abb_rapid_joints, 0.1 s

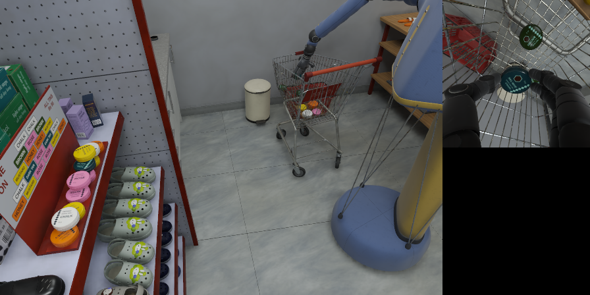R joints 72 65 -121 68 -28 -6 32, 716 -833 630, 28 -20 -94, 39 92 -8, 56, tips 0 -42 176, 15 33 178, -15 41 178. Torso joints 774. Base. Camera 357 1384 1764, 34 -69 -64, -92 -38 -8
MoveAbsJ [72.0,65.0,-121.1,68.3,-28.4,-6.2,32.1], vmax, fine, tool0;
g_MoveTo 56.4;
Set_thumb [0.0,-41.6,176.2];
Set_index [15.2,33.4,177.8];
Set_middle [-15.2,41.3,178.0];
Set_torso [773.7];
Set_base [0.0,0.0,0.0];

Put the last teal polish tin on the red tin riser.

MoveAbsJ [77.6,68.7,-119.5,73.6,-35.2,-7.1,29.4], vmax, fine, tool0;
g_MoveTo 41.6;
Set_thumb [0.0,-30.5,174.8];
Set_index [15.2,24.9,175.9];
Set_middle [-15.2,30.5,176.0];
